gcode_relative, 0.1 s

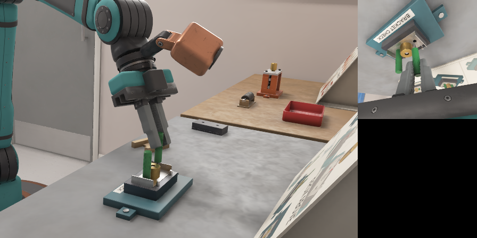R 840 -170 95, 50 -12 -86, 23 97 1, 12. Camera 1193 -693 307, -50 82 -26, 84 54 8

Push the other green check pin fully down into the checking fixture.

G91 G1 X-0.7 Y0.7 Z-2.0 A0.0 B0.0 C0.0 S0.0
